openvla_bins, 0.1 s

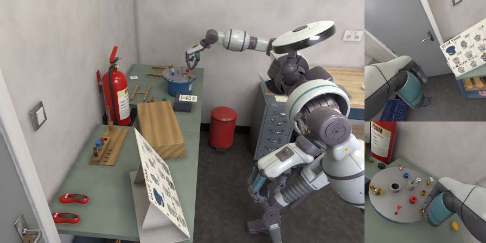R 66 -403 2077, -7 82 56, -98 -17 12, 0, tips 18 40 152, 26 68 153, 9 54 84. L 245 200 832, -3 83 56, 94 -16 29, 40, tips 21 -27 153, 30 -88 155, 6 -88 154. Base. Camera 1006, 3 -83 -56

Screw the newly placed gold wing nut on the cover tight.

129 128 128 129 147 140 5 128 128 128 128 127 128 128 128 129 128 128 128 128 128 128 87 128 128 128 128 128 128 128 128 128 128 128 128
